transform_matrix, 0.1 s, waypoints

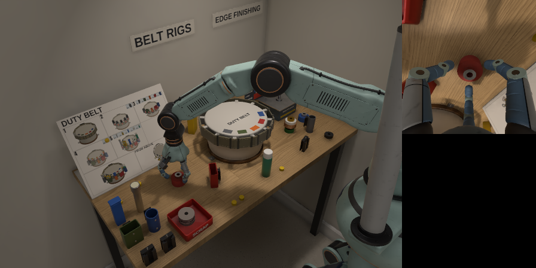R 498 403 45, 0 0 -100, 100 5 0, 64, tips 0 -40 146, 35 20 147, -35 20 147. Camera -252 790 832, 67 -45 -59, -58 -81 -4
matrix: -0.046 0.999 -0.002 0.498 0.999 0.046 0.001 0.403 0.001 -0.002 -1.000 0.045; gripper: 0.064; thumb: 0.000 -0.040 0.146; index: 0.035 0.020 0.147; middle: -0.035 0.020 0.147

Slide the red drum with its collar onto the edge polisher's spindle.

matrix: -0.055 0.998 0.000 0.499 0.998 0.055 0.009 0.403 0.009 0.001 -1.000 0.038; gripper: 0.065; index: 0.036 0.021 0.147; middle: -0.034 0.020 0.147
